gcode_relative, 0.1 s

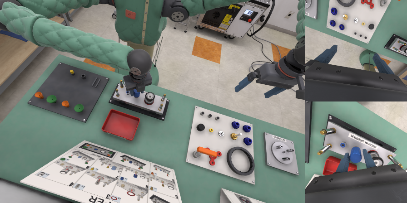R 676 98 85, -1 0 -100, -49 87 0, 41. L 688 532 273, 0 0 -100, 0 -100 0, 110. Base. Camera 1011 140 678, -45 6 -89, -14 98 13

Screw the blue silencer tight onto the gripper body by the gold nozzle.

T1 G91 G1 X0.0 Y0.1 Z0.0 A-0.3 B-0.1 C11.5 S40.6
